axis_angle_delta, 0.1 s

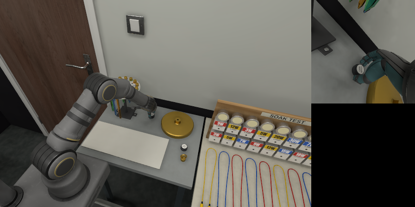R 577 -150 27, 0 0 -100, 100 0 0, 40, tips 13 13 104, 20 66 105, 6 65 105. Base. Camera -151 -391 847, 69 21 -69, 30 -95 1

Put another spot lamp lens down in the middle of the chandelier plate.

position: 0.0 -0.1 0.0; gripper: 3.0; thumb: 0.0 0.5 0.0; index: 0.0 -0.5 0.0; middle: 0.0 -0.5 0.0
base: 0.0 0.0 0.0
